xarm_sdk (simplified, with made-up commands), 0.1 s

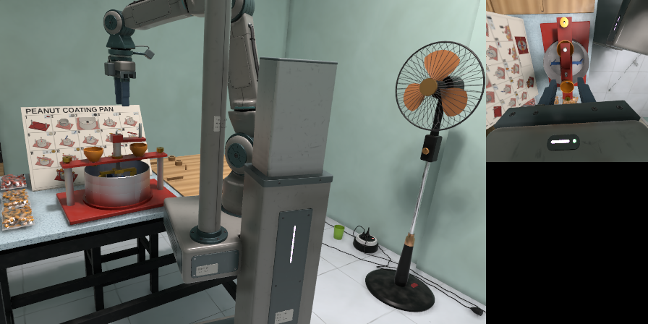R 354 317 331, 0 0 -100, -95 -30 0, 41. Base. Camera -785 361 489, 89 -36 -29, -35 -93 7
arm.set_servo_cartesian([354.1, 316.8, 331.1, 179.9, 0.1, -72.4])
arm.set_gripper_position(315)
base.move(0.0, 0.0, 0.0)

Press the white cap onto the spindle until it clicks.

arm.set_servo_cartesian([360.4, 262.4, 313.0, 179.5, -0.2, -64.9])
base.move(0.0, 0.1, 0.0)
